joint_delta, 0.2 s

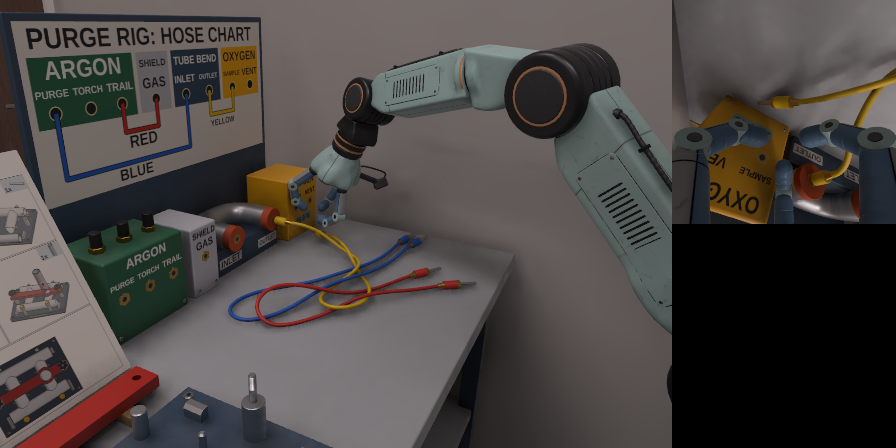R joints 23 24 69 19 52 -122, 639 -208 61, 44 1 -90, -3 100 0, 34, tips 0 -25 133, 22 12 132, -22 12 133. Torso joints 82. Base. Camera 142 628 419, 44 -82 -36, -88 -48 2

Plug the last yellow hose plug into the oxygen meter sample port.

R492481519443499625503t500499500i501501500m499501500
